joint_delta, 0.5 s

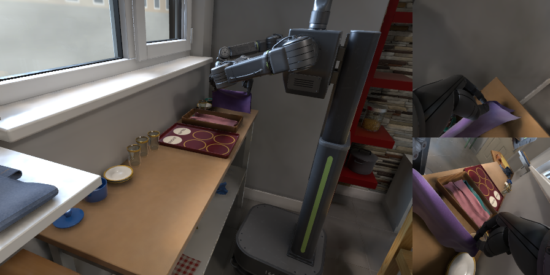R joints 88 48 -102 82 115 -57 -77, 559 -214 147, 19 -13 -97, -13 98 -16, 0, tips 11 38 102, 20 43 104, 5 38 53, -9 36 47, -18 35 42. L joints 67 -5 -86 90 59 -59 13, 365 -240 147, 0 0 -100, -14 99 0, 0, tips 14 -33 103, 15 -45 103, 5 -38 53, -8 -36 47, -19 -35 43. Torso joints 745. Base. Camera -54 1107 514, 40 -81 -43, -88 -47 5

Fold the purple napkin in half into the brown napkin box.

R488486506517489533516500t504510496i497489494m500500500r500500500l500500500 L493545498548494500503500t501485494i501511495m500500500r500500500l500501501 B500500500
